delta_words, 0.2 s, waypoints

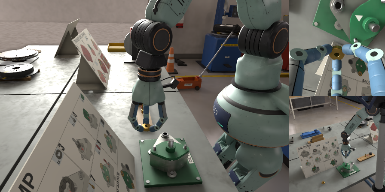R 14 333 477, -2 100 1, 4 1 -100, 20, tips 0 -18 146, 16 10 145, -16 9 146. Base. Camera 456, 1 45 90, 100 -2 0

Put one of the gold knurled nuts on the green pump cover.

R right 21 down 14 near 30 tipaway 0 close 14t500512495i486492493m515491492 B500500500
